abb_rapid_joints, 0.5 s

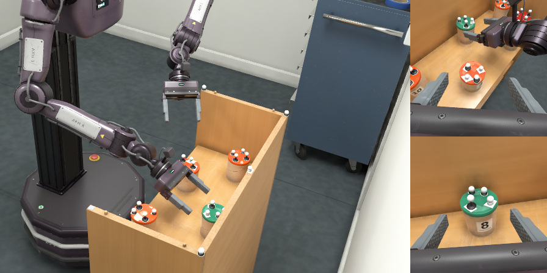R joints 3 25 -22 78 14 -13 -150, 627 -299 102, 92 -8 -40, -8 -100 0, 96. L joints 77 31 -114 108 -7 -27 -94, 469 -89 214, 44 -64 -62, -82 -57 0, 92. Torso joints 699. Camera 1012 -1322 1109, -28 76 -58, 91 41 9
T_ROB_R: MoveAbsJ [2.5,24.7,-21.7,77.8,13.6,-13.3,-149.5], vmax, fine, tool0;
T_ROB_R: g_MoveTo 96.0;
T_ROB_L: MoveAbsJ [76.9,30.6,-114.3,107.9,-7.2,-27.4,-94.5], vmax, fine, tool0;
T_ROB_L: g_MoveTo 92.0;
Set_torso [699.5];

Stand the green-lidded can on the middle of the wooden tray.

T_ROB_R: MoveAbsJ [20.2,12.5,-24.8,37.6,19.0,15.0,-148.7], vmax, fine, tool0;
T_ROB_L: MoveAbsJ [76.9,30.6,-114.3,108.0,-7.1,-27.5,-94.6], vmax, fine, tool0;
